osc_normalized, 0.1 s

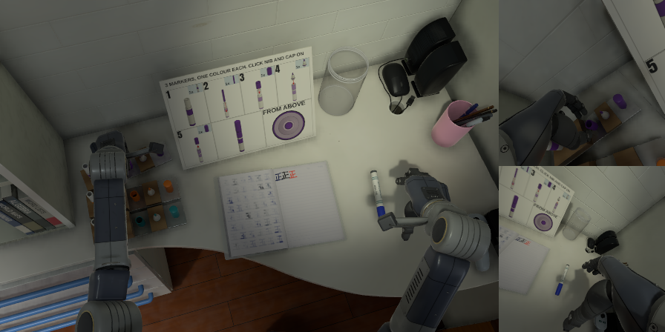R 458 -129 206, 0 0 -100, 100 0 0, 96, tips 15 -12 123, 21 106 124, 4 106 125, -13 107 122, -28 104 102. L 588 505 54, 0 0 -100, -90 -43 0, 29, tips 15 -25 125, 23 -69 126, 6 -69 125, -9 -40 66, -22 -40 59. Base. Camera 137 178 1132, 39 1 -92, 7 -100 1

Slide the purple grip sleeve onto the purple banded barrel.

[0.000, 0.000, 0.000, 0.000, 0.000, 0.000, -1.00, 0.000, 0.000, 0.000, 0.000, 0.000, 0.000, 0.000, 0.000, 0.000, 0.000, 0.000, 0.000, 0.000, 0.000, 0.000, 0.002, -0.002, -0.042, 0.000, 0.000, 0.000, 0.40, 0.000, 0.000, 0.000, 0.000, 0.000, 0.000, 0.000, 0.000, 0.000, 0.000, 0.000, 0.000, 0.000, 0.000, 0.000, 0.000, 0.000, 0.000]
